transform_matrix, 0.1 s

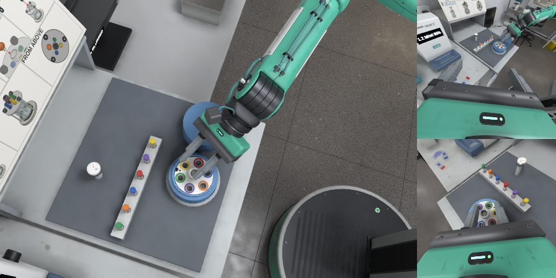R 657 7 103, 48 60 -64, 79 -62 0, 37. L 560 427 269, 43 -80 -43, -88 -47 0, 110. Camera 629 253 909, 1 -36 -93, -97 -21 7
right matrix: 0.397 0.785 0.475 0.657 0.505 -0.619 0.601 0.007 0.766 0.001 -0.642 0.103; gripper: 0.037
left matrix: 0.205 -0.881 0.427 0.560 -0.377 -0.473 -0.796 0.427 0.903 0.002 -0.429 0.269; gripper: 0.110

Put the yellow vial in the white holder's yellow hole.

right matrix: 0.469 0.684 0.559 0.674 0.441 -0.730 0.523 -0.002 0.766 0.001 -0.643 0.107
left matrix: 0.204 -0.881 0.427 0.560 -0.378 -0.473 -0.796 0.427 0.903 0.001 -0.429 0.268
